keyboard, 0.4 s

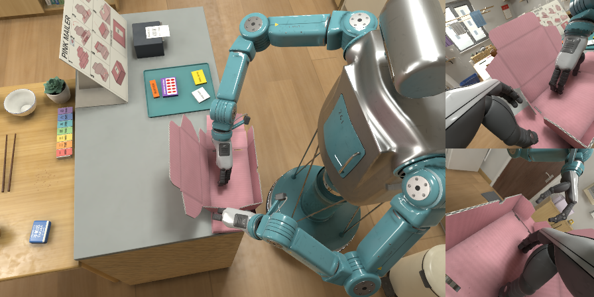R 35 1069 464, -13 99 -1, 10 1 -100, 81, tips 15 -1 124, 21 94 125, 5 95 125. L 72 999 282, 4 96 29, 99 1 -15, 63, tips 15 -8 125, 21 -86 126, 4 -86 125. Base. Camera 1907, 3 89 45, 100 -4 0

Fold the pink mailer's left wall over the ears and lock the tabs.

R> x15 L> f30 w18 i7 q11 l1
